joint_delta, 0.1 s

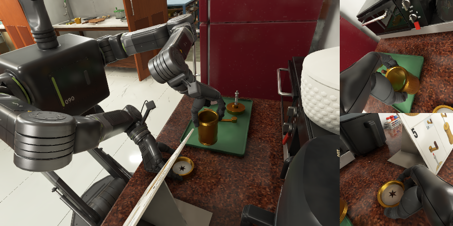R joints 99 7 -120 114 -145 100 15, 490 -7 15, 66 36 -65, 48 -88 0, 47, tips 15 4 125, 15 87 125, 6 45 62, -10 42 56, -22 42 51. L joints 107 20 -96 92 71 -110 121, 533 112 129, -1 1 -100, -57 -82 0, 58, tips 15 -11 124, 24 -83 125, 7 -83 125, -10 -42 56, -22 -42 51. Torso joints 237. Base. Camera 736 -359 513, -48 67 -57, 85 52 -10

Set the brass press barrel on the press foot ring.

R503501501502502501500485t501510500i501490500m500500500r500500500l501499501 L557413438462592525572485t501482498i499509499m500510498r500500500l500500500 T499 B500500500
